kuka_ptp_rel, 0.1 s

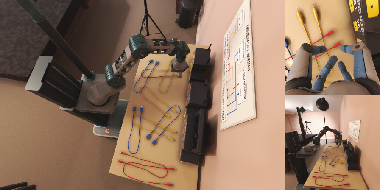R joints -34 12 38 85 0 57 96, 611 264 81, -1 -1 -100, 29 -96 0, 59, tips 0 -39 157, 44 0 157, 0 39 158, 7 0 143. Torso joints 574. Base. Camera 506 -336 1064, -13 36 -92, 99 11 -10

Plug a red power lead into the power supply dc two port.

PTP_REL {A1 -0.23, A2 0.31, A3 0.92, A4 -0.76, A5 -0.31, A6 0.01, A7 3.04}
GRIP(59.4)
